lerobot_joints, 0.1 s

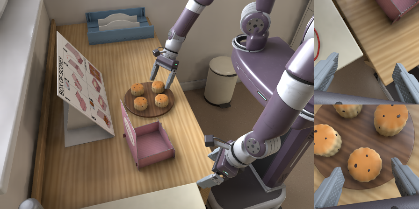R joints 33 -2 96 61 68 30 53, 406 -289 50, 42 28 -86, 53 -84 -1, 82. L joints 22 14 43 107 82 25 36, 413 233 120, 34 -31 -89, -68 -73 0, 94. Torso joints 706. Base. Camera 683 579 803, -21 -68 -70, -96 28 1
{"right_j1.pos": 32.7, "right_j2.pos": -2.2, "right_j3.pos": 95.9, "right_j4.pos": 60.7, "right_j5.pos": 68.0, "right_j6.pos": 29.7, "right_j7.pos": 53.4, "right_grip.pos": 87, "left_j1.pos": 22.4, "left_j2.pos": 14.2, "left_j3.pos": 43.2, "left_j4.pos": 106.6, "left_j5.pos": 82.1, "left_j6.pos": 24.9, "left_j7.pos": 36.2, "left_grip.pos": 100, "t1.pos": 705.9, "forward.pos": 0.0, "left.pos": 0.0, "turn_left.pos": 0.0}

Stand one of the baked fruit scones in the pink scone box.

{"right_j1.pos": 32.4, "right_j2.pos": -0.7, "right_j3.pos": 96.4, "right_j4.pos": 59.8, "right_j5.pos": 70.4, "right_j6.pos": 29.0, "right_j7.pos": 50.9, "right_grip.pos": 87, "left_j1.pos": 22.4, "left_j2.pos": 14.2, "left_j3.pos": 43.2, "left_j4.pos": 106.7, "left_j5.pos": 82.1, "left_j6.pos": 24.9, "left_j7.pos": 36.2, "left_grip.pos": 100, "t1.pos": 706.0, "forward.pos": -0.1, "left.pos": 0.0, "turn_left.pos": 0.0}
